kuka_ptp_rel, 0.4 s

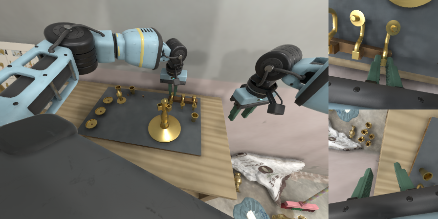R joints 121 22 -97 85 -83 87 -157, 542 -92 127, -1 0 -100, -63 78 0, 45. L joints 121 28 -109 73 -81 76 -120, 609 197 73, 3 0 -100, -27 96 0, 12. Torso joints 428. Base. Head 26 50. Camera 172 33 493, 58 28 -76, 43 -90 0

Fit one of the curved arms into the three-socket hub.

R: PTP_REL {A1 0.01, A2 0.02, A3 0.00, A4 0.06, A5 0.00, A6 -0.01, A7 0.03}
L: PTP_REL {A1 4.41, A2 2.64, A3 2.50, A4 4.71, A5 1.94, A6 4.97, A7 -5.86}
L: GRIP(0.3)
